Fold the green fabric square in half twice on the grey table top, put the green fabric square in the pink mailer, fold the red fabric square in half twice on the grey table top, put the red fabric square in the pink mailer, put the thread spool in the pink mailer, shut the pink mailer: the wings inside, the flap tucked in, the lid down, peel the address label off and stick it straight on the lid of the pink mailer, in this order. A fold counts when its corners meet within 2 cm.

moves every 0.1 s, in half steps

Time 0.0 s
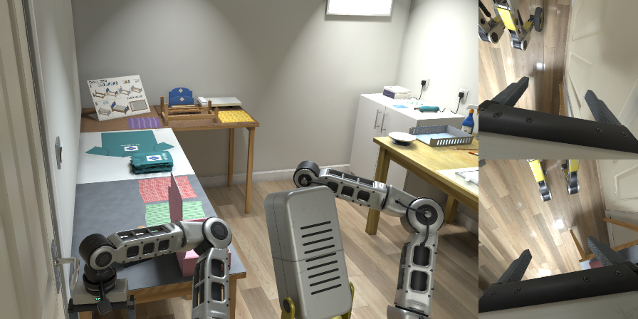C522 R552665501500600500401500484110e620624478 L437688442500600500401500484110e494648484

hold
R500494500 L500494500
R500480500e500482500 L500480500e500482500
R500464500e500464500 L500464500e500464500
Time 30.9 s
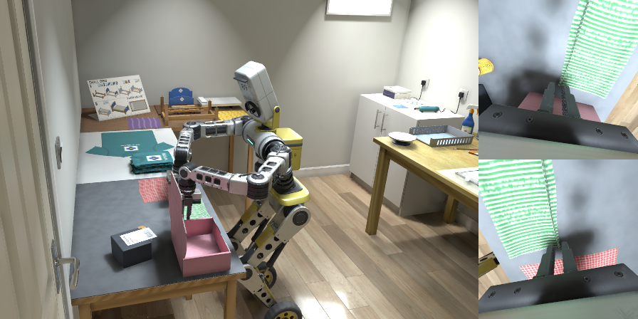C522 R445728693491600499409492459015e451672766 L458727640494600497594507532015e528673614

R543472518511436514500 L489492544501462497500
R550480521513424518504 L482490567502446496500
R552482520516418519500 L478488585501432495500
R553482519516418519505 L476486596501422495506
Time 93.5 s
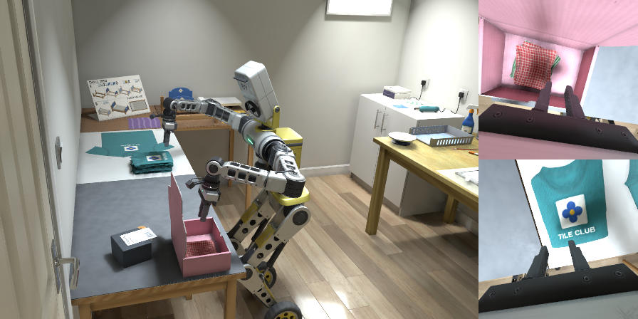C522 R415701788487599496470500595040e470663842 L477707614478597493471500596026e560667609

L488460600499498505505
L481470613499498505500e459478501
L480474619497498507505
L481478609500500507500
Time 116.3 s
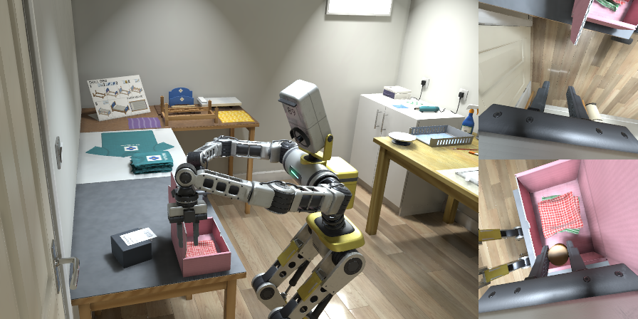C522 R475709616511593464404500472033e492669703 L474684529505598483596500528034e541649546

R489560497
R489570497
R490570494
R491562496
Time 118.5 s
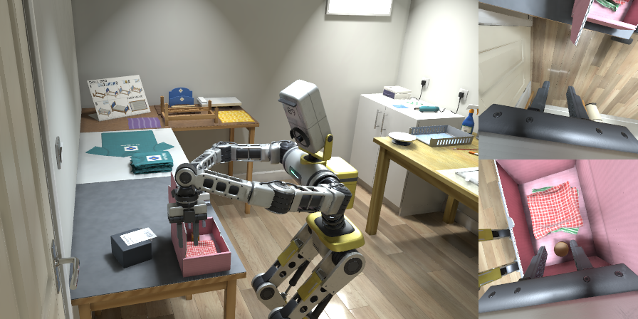C522 R473717615510593464404500472046e492674702 L474684529505598483596500528034e541649546

R505398520503500501500
R490414541503498501497
R468444568503498501500
R450470592504498500500
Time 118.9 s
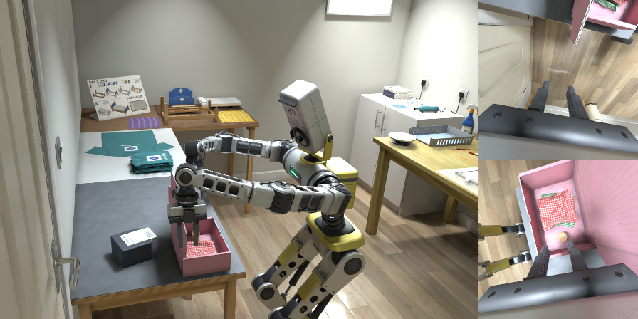C522 R471699624510593465404499471036e492665708 L474684529505598483596500528034e541649546

R441484605504498500500 L498500508505500501500
R437488602505498501500 L497502518511500503500
R432490578 L496504533517498506500
R425494547 L494504541523496507500
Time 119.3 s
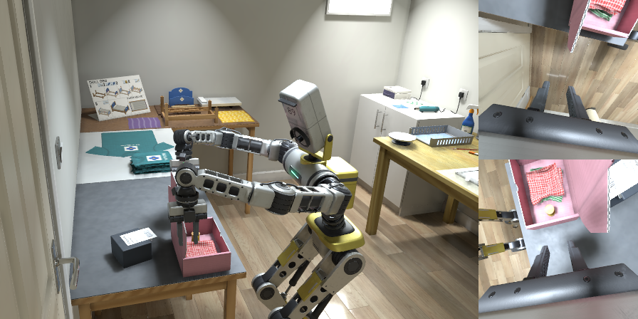C522 R457696645510594468405500470036e494664717 L474684533503600491596500529034e541650545

R424498513503500501500 L494502534520498507500
R426500488 L495502524514500503500
R442500481 L498502513
R464502486
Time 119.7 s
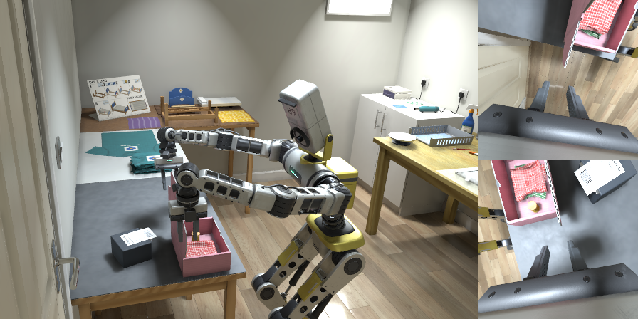C522 R443695645510594469405501470036e492662704 L473685539500600501595500530034e542651544

R482502492
R493500497
hold
hold
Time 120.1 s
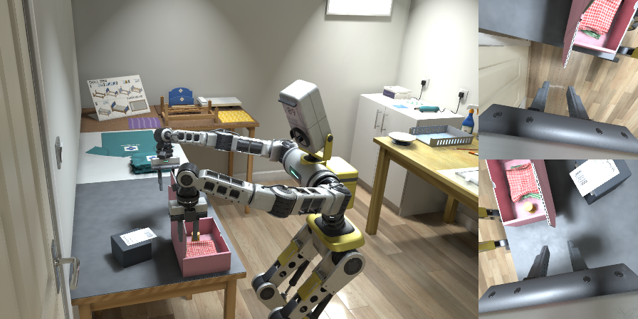C522 R440695644510595469405500470036e492661701 L473685539500600502596500530034e542651544

hold
Re501486502
Re501478502
Re505476504
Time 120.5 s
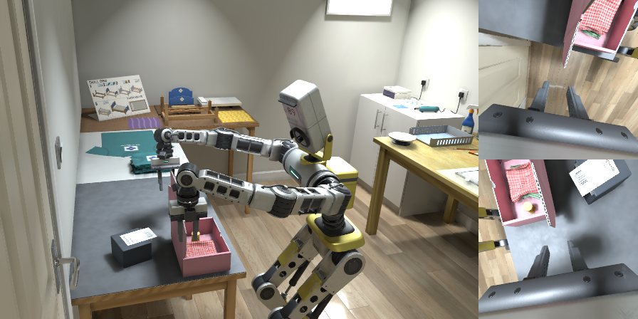C522 R440695644510595469405500470036e492659701 L473685539500600502596500530034e542651544

hold
Re503484501
hold
hold
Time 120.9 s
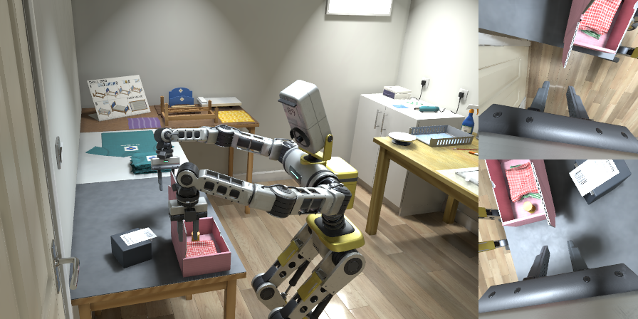C522 R440695644509595469405500470036e493655702 L473685539500600501596500530034e542651544

hold
R502502492496500498500 L498504508504498502500
R505502481492500498500 L496508516508498502500
R508504467486500497500 L491514528514500503500
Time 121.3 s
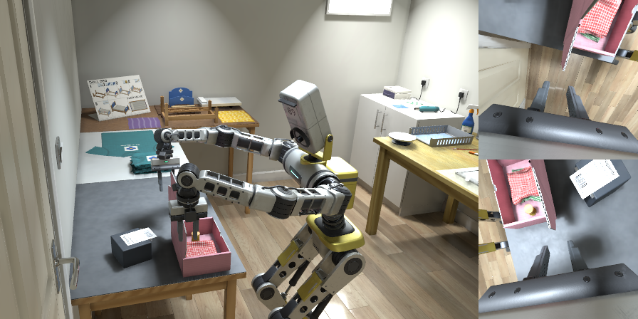C522 R440696642510594466405500470036e493656701 L473686541499600504595500530034e542652543

R512504458483498494497 L487518538517500506500
R514506457483498494500 L489520537517500506500
R511508461485500495497 L490518534516500507496
R507506473489500497500 L492514526512500505500
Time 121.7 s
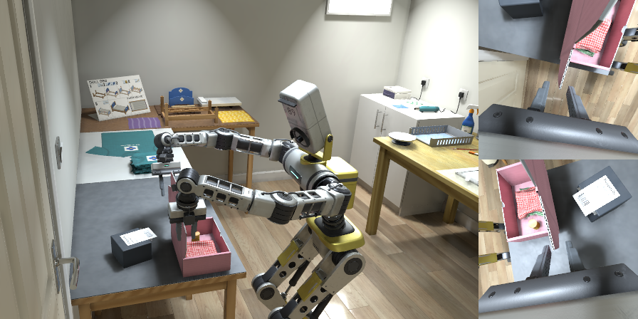C522 R443697633514588455405500470030e492659700 L470690548495598517595500530034e542656542

R504504484492500498500 L495510515
R503502493 L499506505503500501500
hold
hold
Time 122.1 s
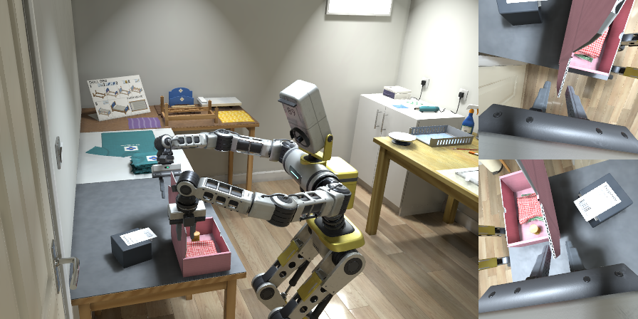C522 R444698631515587452405500470030e492661700 L470691550494598520595500530030e542657541

R500500500500500500470 L500500500500498500470
hold
L500500500500500500500
hold
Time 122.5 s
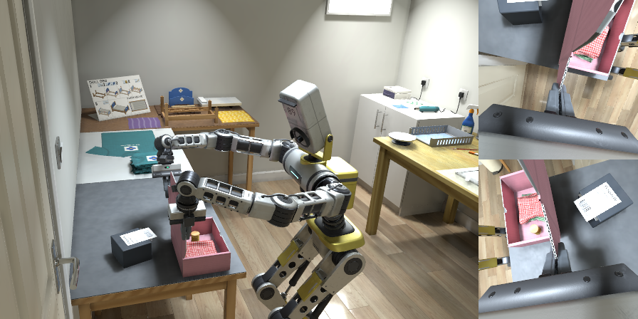C522 R444698631515587452405500470002e492661700 L470691551494598520595500531002e542657541

hold
hold
R503500501500508500500 L503500501500492500500
R508500502500518500500 L507500503500482500500
R514500503500532500500 L513500506500468500500
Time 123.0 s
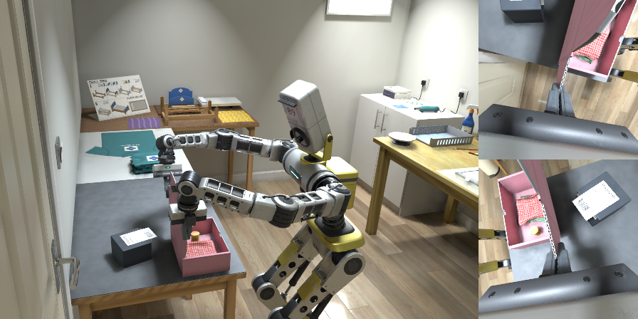C522 R444698631512586451403500476002e492660704 L470691551492598519593500537002e544657540

R520500502500544500500 L518500510500456500500
R523500500500552500500 L520500514500448500500
R527500498502554499500e515476549 L519500517500444500500
R527500495502556499500e515466533 L517500518501444497500
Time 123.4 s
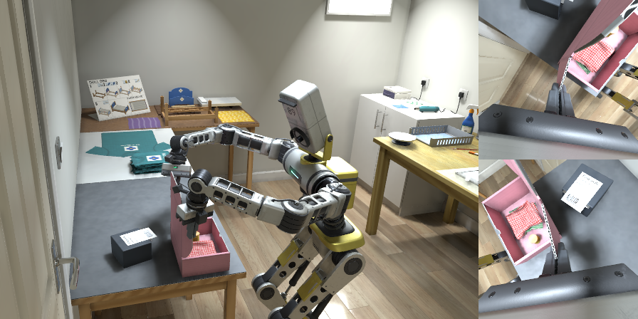C522 R449698632493586450401499513002e495657717 L474691553485598515573501568002e551658533

R525500492502556499500 L517500520501444497500
R523500491502556499500 L513500522500444500500
R523500488502554499500 L512500523500444500500
R522500487500554500500 L510500524500444500500
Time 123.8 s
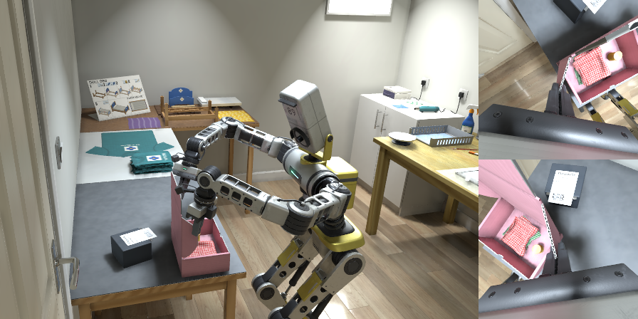C522 R454698630473586457415500552002e498650720 L477691558480598508539500592002e554657531

R523502484500556500500 L510500524500444500500
R522502482499556503500 L508502525500446504500e503486501
R521506481497554507500 L509504527500446507500
R522508482494552510500 L512506528498446513500
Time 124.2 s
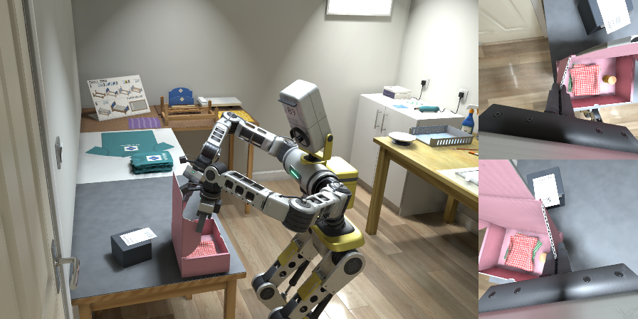C522 R459698626455584470444499583002e498643713 L480692563475597498498501600002e555655531

R523512484492550514500 L514510527499450517500
R523516488489542521500 L517514525498460524500
R524520493488532526500e502488460 L522520522497468530500
R522526498486518531500 L526526517493480535500
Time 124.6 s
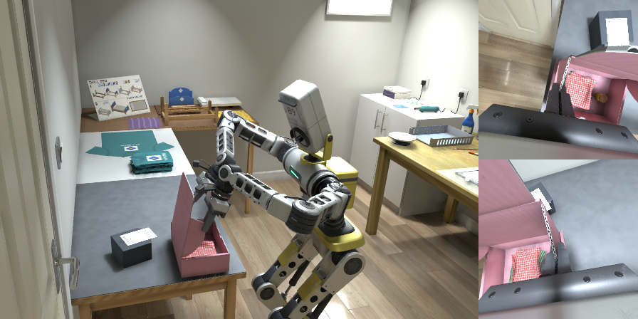C522 R464701624434573480472500596002e498640703 L483695569460591487467499594002e558656528

R521530504487508533500 L528528511489492537500
R520532507488502535500 L526530508488500535500
R518530508492498533500 L525530506486502531500
R513526506495498524500 L519524505490502522500
